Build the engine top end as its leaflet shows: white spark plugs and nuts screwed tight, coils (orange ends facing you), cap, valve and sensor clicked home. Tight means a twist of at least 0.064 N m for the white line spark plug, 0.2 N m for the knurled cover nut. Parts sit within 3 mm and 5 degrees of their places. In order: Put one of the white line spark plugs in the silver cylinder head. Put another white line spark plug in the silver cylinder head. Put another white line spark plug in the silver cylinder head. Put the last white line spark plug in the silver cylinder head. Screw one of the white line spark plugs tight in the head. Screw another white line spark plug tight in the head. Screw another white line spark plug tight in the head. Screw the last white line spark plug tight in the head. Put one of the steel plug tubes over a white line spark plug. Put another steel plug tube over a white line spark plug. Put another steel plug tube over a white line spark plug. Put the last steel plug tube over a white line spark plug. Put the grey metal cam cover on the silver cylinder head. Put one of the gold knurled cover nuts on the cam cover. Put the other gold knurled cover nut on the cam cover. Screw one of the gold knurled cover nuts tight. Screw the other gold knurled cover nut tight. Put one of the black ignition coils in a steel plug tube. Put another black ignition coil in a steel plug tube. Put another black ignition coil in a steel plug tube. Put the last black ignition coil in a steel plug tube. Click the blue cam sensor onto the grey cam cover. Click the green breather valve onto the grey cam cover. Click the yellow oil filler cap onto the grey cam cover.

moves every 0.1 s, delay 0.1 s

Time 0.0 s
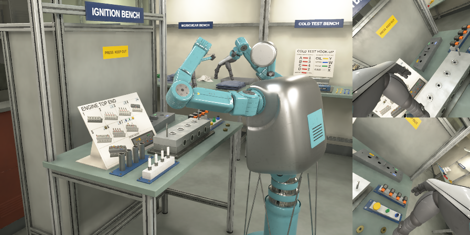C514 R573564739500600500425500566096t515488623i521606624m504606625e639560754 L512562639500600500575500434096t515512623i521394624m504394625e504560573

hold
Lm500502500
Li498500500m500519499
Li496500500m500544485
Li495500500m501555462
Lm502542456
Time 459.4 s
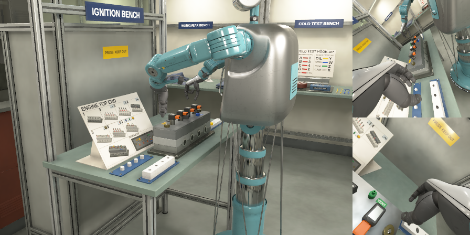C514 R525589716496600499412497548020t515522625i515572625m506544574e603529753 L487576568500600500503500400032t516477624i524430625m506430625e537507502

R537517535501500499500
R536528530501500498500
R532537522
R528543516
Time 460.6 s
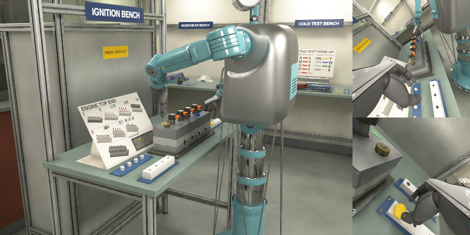C514 R553623737499600499412500548020t515522625i515572625m506544574e627531752 L487577568500600500503500400032t516477624i524430625m506430625e537507502

R500500500t501498500i500502500
Rt501492500i500508500
Rt500490500i500510500
hold
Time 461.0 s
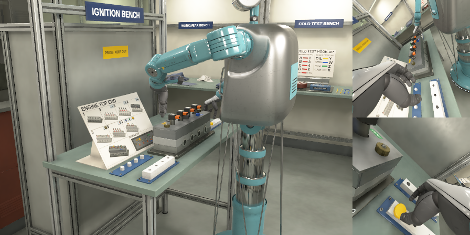C514 R553623737500600499412500548027t515518625i515576625m506544574e627531752 L487577568500600500503500400032t516477624i524430625m506430625e537507502

hold
hold
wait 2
R500502500
R500511500501499499500
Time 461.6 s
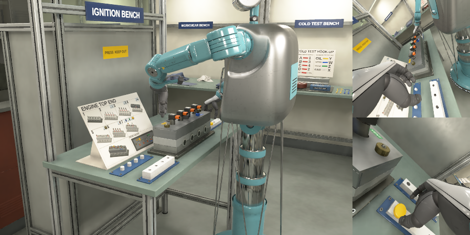C514 R553623737500600499412500548035t515512625i515582625m506544574e627531752 L487577568500600500503500400032t516477624i524430625m506430625e537507502

R500520500
R500523500500500500500
R500520500
R500512500
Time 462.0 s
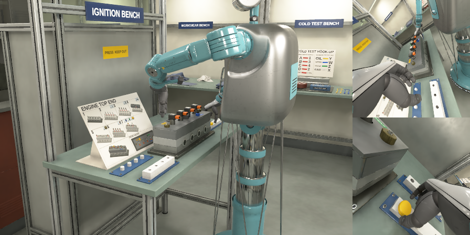C514 R553631737500600500412500548035t515512625i515582625m506544574e625535751 L487577568500600500503500400032t516477624i524430625m506430625e537507502

hold
R500500500
hold
Rt500505500i500497500
Rt500507500i500495500
Ri500495500
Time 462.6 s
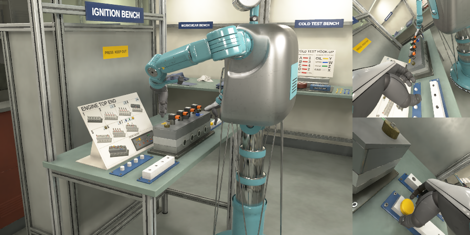C514 R553633737500600500412500548033t515515625i515580625m506544574e624537750 L487577568500600500503500400032t516477624i524430625m506430625e537507502

Rt500505500i500495500
Rt500505500i500495500
Ri500495500
Rt500505500i500495500
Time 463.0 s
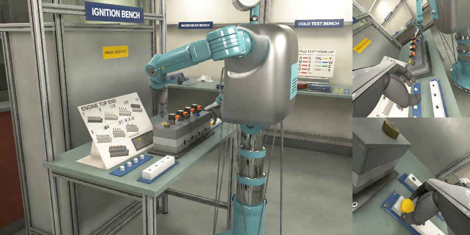C514 R553633737500600500412500548023t515521625i515574625m506544574e624537751 L487577568500600500503500400032t516477624i524430625m506430625e537507502

Rt500504499
Rt501511497i501490498m500500497
Rt502517496i502483496
Rt501518495i502482495m500500497
R500499500t501519495i502481495m500500497
